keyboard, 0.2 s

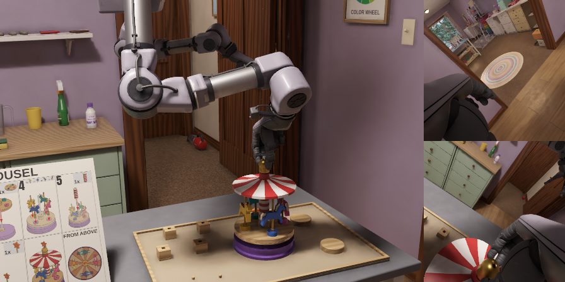R 121 379 1127, 0 100 0, -29 0 96, 26, tips 15 24 124, 22 66 125, 5 64 125, -11 40 66, -27 38 59. L 131 301 1762, 7 100 0, -99 7 -7, 96, tips 15 12 123, 26 -105 124, 5 -106 125, -16 -106 122, -40 -102 103. Base. Camera 612, -1 28 96, 100 2 0

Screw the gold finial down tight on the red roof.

R> w1 e1 x12 thumb 1 12 -2 index 0 -7 -1 middle 0 0 -2 ring 0 0 -2 little 0 0 -2
